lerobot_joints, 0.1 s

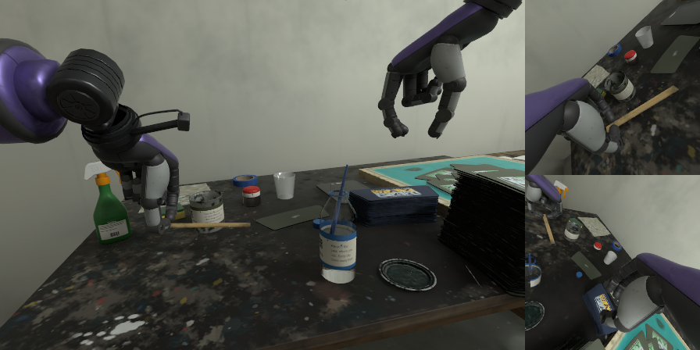R joints 71 5 -60 35 85 -65 -55, 968 -55 266, -1 -1 -100, 30 95 -1, 50, tips 26 44 218, 41 120 220, 11 120 219, -17 70 116, -37 68 105. L joints 16 44 -49 118 2 -92 89, 591 405 81, 0 2 -100, -79 -61 -1, 0, tips 29 -64 195, 31 -100 198, 11 -79 109, -17 -75 98, -39 -73 89. Torso joints 656. Camera 261 -113 338, 79 56 -26, 56 -82 -6
{"right_j1.pos": 71.0, "right_j2.pos": 5.3, "right_j3.pos": -59.9, "right_j4.pos": 34.8, "right_j5.pos": 85.3, "right_j6.pos": -65.3, "right_j7.pos": -54.7, "right_grip.pos": 29, "right_thumb_x.pos": 26.2, "right_thumb_y.pos": 44.2, "right_thumb_z.pos": 217.6, "right_index_x.pos": 41.4, "right_index_y.pos": 120.0, "right_index_z.pos": 219.7, "right_middle_x.pos": 11.4, "right_middle_y.pos": 119.9, "right_middle_z.pos": 219.2, "right_ring_x.pos": -16.9, "right_ring_y.pos": 70.1, "right_ring_z.pos": 116.2, "right_little_x.pos": -37.1, "right_little_y.pos": 68.0, "right_little_z.pos": 104.7, "left_j1.pos": 15.9, "left_j2.pos": 44.4, "left_j3.pos": -48.7, "left_j4.pos": 118.0, "left_j5.pos": 2.1, "left_j6.pos": -92.4, "left_j7.pos": 89.0, "left_grip.pos": 0, "left_thumb_x.pos": 29.1, "left_thumb_y.pos": -64.1, "left_thumb_z.pos": 195.5, "left_index_x.pos": 31.1, "left_index_y.pos": -100.5, "left_index_z.pos": 197.8, "left_middle_x.pos": 11.2, "left_middle_y.pos": -78.8, "left_middle_z.pos": 109.5, "left_ring_x.pos": -17.3, "left_ring_y.pos": -74.7, "left_ring_z.pos": 97.9, "left_little_x.pos": -38.8, "left_little_y.pos": -73.1, "left_little_z.pos": 88.6, "t1.pos": 656.1}

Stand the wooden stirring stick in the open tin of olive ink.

{"right_j1.pos": 71.0, "right_j2.pos": 5.4, "right_j3.pos": -59.9, "right_j4.pos": 34.9, "right_j5.pos": 85.3, "right_j6.pos": -65.2, "right_j7.pos": -54.7, "right_grip.pos": 30, "right_thumb_x.pos": 26.1, "right_thumb_y.pos": 44.2, "right_thumb_z.pos": 217.6, "right_index_x.pos": 41.4, "right_index_y.pos": 120.4, "right_index_z.pos": 220.3, "right_middle_x.pos": 11.4, "right_middle_y.pos": 120.0, "right_middle_z.pos": 219.2, "right_ring_x.pos": -17.0, "right_ring_y.pos": 70.2, "right_ring_z.pos": 116.1, "right_little_x.pos": -36.6, "right_little_y.pos": 67.9, "right_little_z.pos": 104.8, "left_j1.pos": 17.4, "left_j2.pos": 48.2, "left_j3.pos": -48.9, "left_j4.pos": 120.6, "left_j5.pos": 6.1, "left_j6.pos": -87.8, "left_j7.pos": 81.8, "left_grip.pos": 0, "left_thumb_x.pos": 31.1, "left_thumb_y.pos": -77.8, "left_thumb_z.pos": 189.5, "left_index_x.pos": 33.4, "left_index_y.pos": -87.5, "left_index_z.pos": 191.6, "left_middle_x.pos": 11.2, "left_middle_y.pos": -78.9, "left_middle_z.pos": 109.4, "left_ring_x.pos": -17.5, "left_ring_y.pos": -75.1, "left_ring_z.pos": 97.6, "left_little_x.pos": -37.7, "left_little_y.pos": -72.3, "left_little_z.pos": 89.0, "t1.pos": 656.0}
